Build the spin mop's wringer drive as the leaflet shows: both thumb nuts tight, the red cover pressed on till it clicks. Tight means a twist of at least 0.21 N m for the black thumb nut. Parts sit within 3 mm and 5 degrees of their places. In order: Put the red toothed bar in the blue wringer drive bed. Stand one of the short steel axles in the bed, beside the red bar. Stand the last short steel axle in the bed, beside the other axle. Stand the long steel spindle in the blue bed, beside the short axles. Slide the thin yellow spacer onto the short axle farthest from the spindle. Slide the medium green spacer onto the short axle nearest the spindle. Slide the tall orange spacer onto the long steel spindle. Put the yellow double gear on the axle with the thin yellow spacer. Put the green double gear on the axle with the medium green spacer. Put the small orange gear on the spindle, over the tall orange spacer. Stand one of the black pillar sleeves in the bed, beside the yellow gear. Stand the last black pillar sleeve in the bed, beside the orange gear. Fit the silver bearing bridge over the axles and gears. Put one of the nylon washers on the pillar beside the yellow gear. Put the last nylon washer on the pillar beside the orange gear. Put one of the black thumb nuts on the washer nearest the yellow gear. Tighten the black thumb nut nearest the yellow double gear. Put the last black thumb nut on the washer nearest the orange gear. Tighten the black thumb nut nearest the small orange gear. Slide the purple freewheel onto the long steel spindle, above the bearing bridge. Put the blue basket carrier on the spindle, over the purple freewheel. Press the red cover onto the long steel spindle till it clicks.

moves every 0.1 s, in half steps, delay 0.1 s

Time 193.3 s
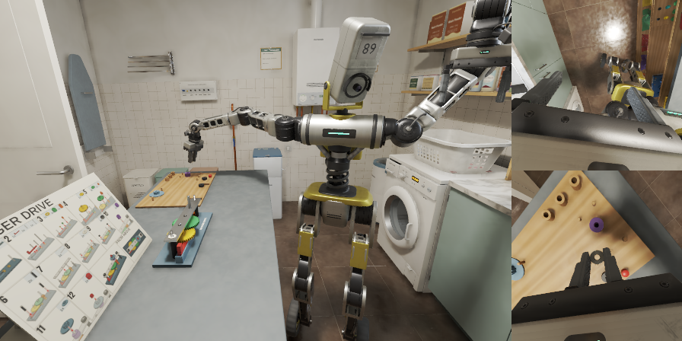C517 R405596597475595517554500584022e489531575 L640511417500600500409500541110e683485468

R499492396e496478493
R506494396e496482493
R514494396e496484493
R524496397
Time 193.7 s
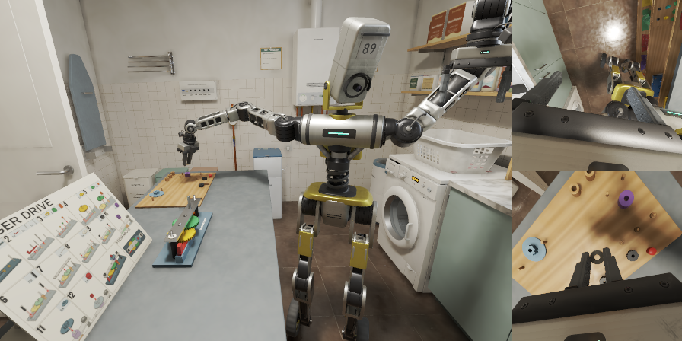C517 R404594574475595517554500584022e488525574 L640511417500600500409500541110e683485468

R532498398
R537500402499500498500
R546500406
R554500410e501492497
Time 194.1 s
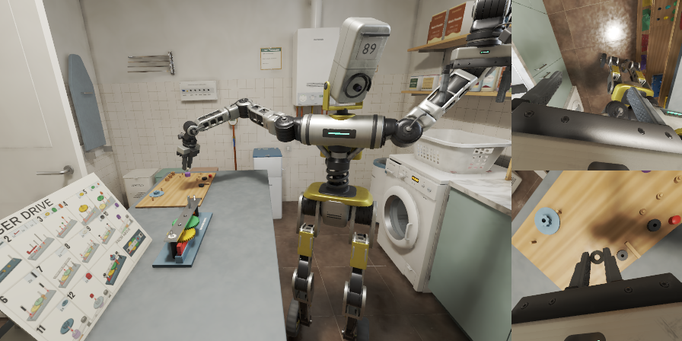C517 R411593552475595516554500584022e487521572 L640511417500600500409500541110e683485468

R562500415e502494499
R563500416e498496497
R552502411e481502486
R538502404e464514473
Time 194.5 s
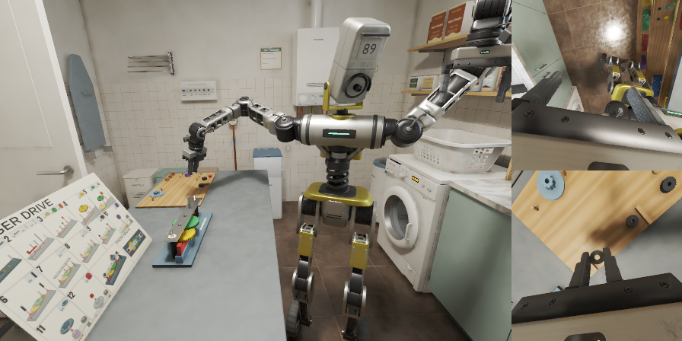C517 R423593534475595516554500584022e487519571 L640511417500600500409500541110e683485468

R525502398
R518502395
R517502394
R516502396
